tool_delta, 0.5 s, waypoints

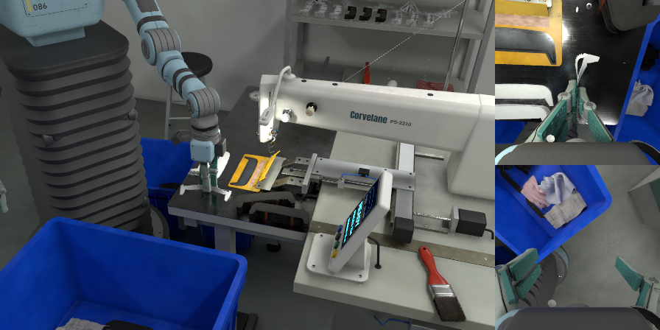R -568 671 785, 0 100 0, -81 0 -58, 120. L -97 749 1012, 0 100 0, -23 0 -97, 2. Camera 1467, 0 56 83, 100 0 0

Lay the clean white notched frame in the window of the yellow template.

R500500500 L500500494500500500498
